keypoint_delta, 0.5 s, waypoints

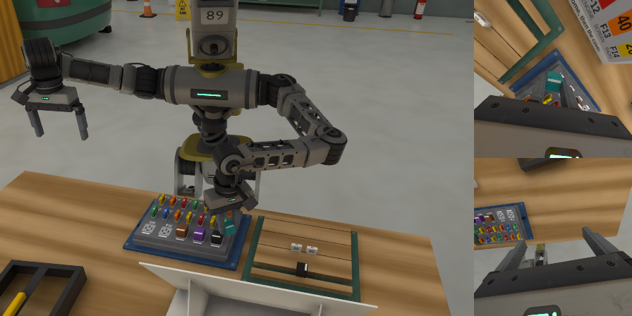R -442 476 835, 0 100 0, -99 0 12, 110. L -13 677 711, 1 100 0, -90 0 -43, 27. Base. Camera 790, 1 55 84, 100 -1 0

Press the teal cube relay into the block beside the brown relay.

R500500500 L342509550504500526492500475 B500500500
